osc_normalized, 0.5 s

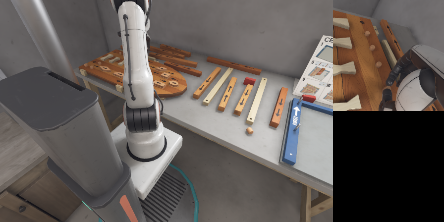R 533 426 910, 0 0 -100, 71 70 0, 0, tips 24 49 155, 26 79 158, 8 61 105, -14 57 94, -31 55 84. Base. Camera -234 -299 1409, 60 41 -69, 55 -83 -1

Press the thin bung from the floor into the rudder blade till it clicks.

[-0.002, 0.000, 0.061, 0.000, 0.000, 0.000, 1.00, 0.006, 0.070, -0.026, 0.013, -0.049, -0.024, 0.002, -0.001, -0.053, 0.001, 0.000, -0.045, 0.008, 0.011, -0.044, 0.000, 0.000, 0.000]
